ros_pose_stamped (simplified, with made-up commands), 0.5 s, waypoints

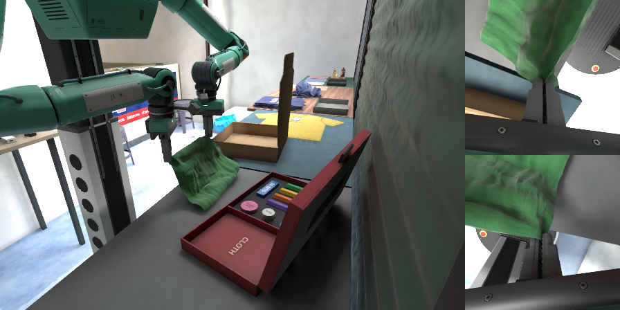R 323 -95 148, 0 0 -100, 43 -90 0, 2. L 326 133 148, 0 1 -100, -96 -27 -1, 2. Base. Camera 779 -627 448, -39 83 -40, 91 42 -1
right_pose: {position: {x: 0.3227, y: -0.0955, z: 0.1478}, orientation: {x: -0.975, y: -0.220, z: -0.003, w: 0.001}}
right_gripper: {position: 0.0024}
left_pose: {position: {x: 0.3264, y: 0.1330, z: 0.1480}, orientation: {x: -0.795, y: 0.606, z: 0.000, w: 0.003}}
left_gripper: {position: 0.0018}
base: {forward: 0.0000, left: 0.0000, turn_left: 0.000}

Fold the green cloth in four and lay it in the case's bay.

right_pose: {position: {x: 0.2565, y: -0.0914, z: 0.0829}, orientation: {x: -0.975, y: -0.220, z: -0.003, w: 0.001}}
right_gripper: {position: 0.0000}
left_pose: {position: {x: 0.2597, y: 0.1390, z: 0.0831}, orientation: {x: -0.795, y: 0.606, z: 0.001, w: 0.004}}
left_gripper: {position: 0.0000}
